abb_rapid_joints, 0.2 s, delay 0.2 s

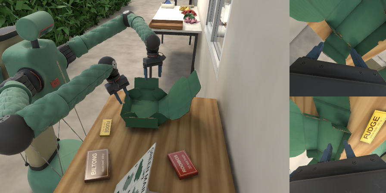R joints 111 54 -94 133 -90 81 -47, 607 -155 150, 31 11 -94, -76 -57 -32, 37. L joints 117 41 -106 109 110 -79 13, 722 108 163, 4 -11 -99, -78 -62 3, 86. Torso joints 462. Base. Camera 868 -1056 753, -14 83 -53, 99 17 0
T_ROB_R: MoveAbsJ [110.8,54.1,-94.4,132.6,-89.8,80.8,-46.8], vmax, fine, tool0;
T_ROB_R: g_MoveTo 37.2;
T_ROB_L: MoveAbsJ [117.3,40.7,-106.2,109.2,110.0,-78.5,13.3], vmax, fine, tool0;
T_ROB_L: g_MoveTo 86.4;
Set_torso [462.0];
Set_base [0.0,0.0,0.0];

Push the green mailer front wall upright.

T_ROB_R: MoveAbsJ [108.3,48.8,-96.7,141.0,-104.1,83.2,-3.5], vmax, fine, tool0;
T_ROB_L: MoveAbsJ [111.6,39.4,-102.5,105.7,108.8,-77.3,-18.1], vmax, fine, tool0;
T_ROB_L: g_MoveTo 94.4;
